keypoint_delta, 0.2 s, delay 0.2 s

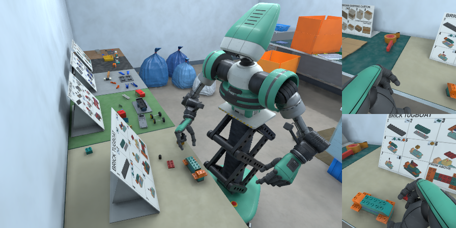R 83 664 804, 28 79 -55, -89 0 -45, 33, tips 16 13 124, 15 80 125, 6 43 72, -10 41 63, -22 40 56. L 338 600 551, -51 80 32, 54 0 84, 33, tips 15 -14 125, 15 -80 125, 7 -44 74, -10 -40 66, -21 -40 59. Base. Camera 754, 0 51 86, 100 0 0

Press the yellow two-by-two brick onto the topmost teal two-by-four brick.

R477511593505500507517501505t500500500i500500500m500500502r500500502l500500501 L500500501497500495502500503t500500500i500500500m500500500r500500500l500500499 B500500500
